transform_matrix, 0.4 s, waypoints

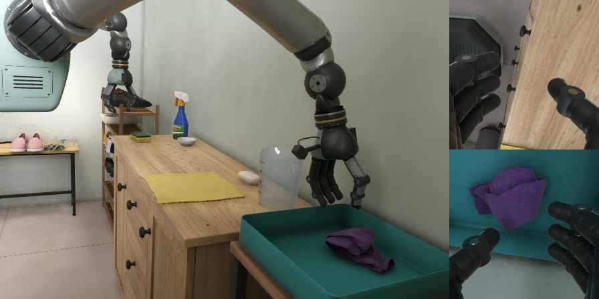R 541 -613 115, 18 -20 -96, 8 98 -19, 46, tips 0 -33 145, 23 31 147, 0 31 147, -23 30 147. L 410 330 174, 0 0 -100, 100 -1 0, 45, tips 0 32 145, 23 -30 146, 0 -30 147, -23 -30 147. Base. Camera -58 -1040 353, 56 80 -22, 82 -56 7
right matrix: -0.980 0.085 0.182 0.541 0.048 0.979 -0.199 -0.613 -0.195 -0.186 -0.963 0.115; gripper: 0.046; thumb: 0.000 -0.033 0.145; index: 0.023 0.031 0.147; middle: 0.000 0.031 0.147; ring: -0.023 0.030 0.147
left matrix: 0.008 1.000 -0.001 0.410 1.000 -0.008 -0.001 0.330 -0.001 -0.001 -1.000 0.174; gripper: 0.045; thumb: 0.000 0.032 0.145; index: 0.023 -0.030 0.146; middle: 0.000 -0.030 0.147; ring: -0.023 -0.030 0.147
base: 0.000 0.000 0.000

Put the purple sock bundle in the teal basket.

right matrix: -0.980 0.085 0.182 0.543 0.048 0.979 -0.199 -0.602 -0.195 -0.186 -0.963 0.116
left matrix: 0.008 1.000 -0.001 0.410 1.000 -0.008 -0.002 0.329 -0.002 -0.001 -1.000 0.174; ring: -0.023 -0.030 0.146
base: -0.002 -0.010 0.000
